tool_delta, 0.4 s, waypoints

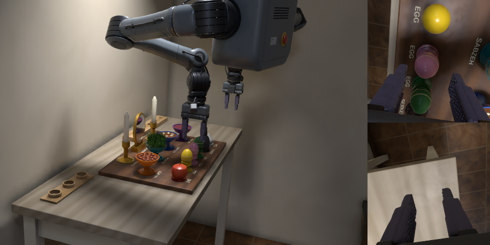R 272 519 1990, 0 100 0, 95 0 -31, 38. L 71 506 1469, -1 100 0, -95 0 31, 59. Base. Camera 634, 2 30 95, 100 -7 0

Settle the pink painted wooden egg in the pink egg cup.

R500500500 L501500556500500500500 B500500500
